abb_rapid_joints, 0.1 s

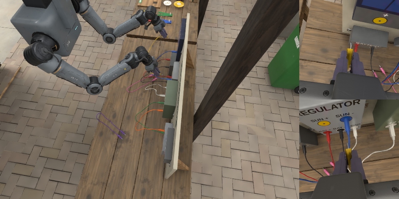R joints 31 -1 -33 89 1 -90 32, 620 -27 236, 50 0 -86, 0 -100 0, 12. L joints 26 -3 13 100 -16 -94 2, 630 301 281, 53 0 -85, 0 -100 0, 11. Torso joints 544. Base. Camera 681 -776 1242, -7 47 -88, 99 15 0
T_ROB_R: MoveAbsJ [31.3,-0.7,-33.5,88.8,1.2,-90.0,32.2], vmax, fine, tool0;
T_ROB_R: g_MoveTo 11.7;
T_ROB_L: MoveAbsJ [25.9,-2.7,13.3,100.4,-15.5,-94.2,1.9], vmax, fine, tool0;
T_ROB_L: g_MoveTo 11.3;
Set_torso [544.0];
Set_base [0.0,0.0,0.0];

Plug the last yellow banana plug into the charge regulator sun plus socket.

T_ROB_R: g_MoveTo 0.0;
T_ROB_L: MoveAbsJ [25.7,-2.5,11.9,100.2,-15.1,-93.8,2.9], vmax, fine, tool0;
T_ROB_L: g_MoveTo 0.3;
Set_base [0.0,-0.1,0.0];
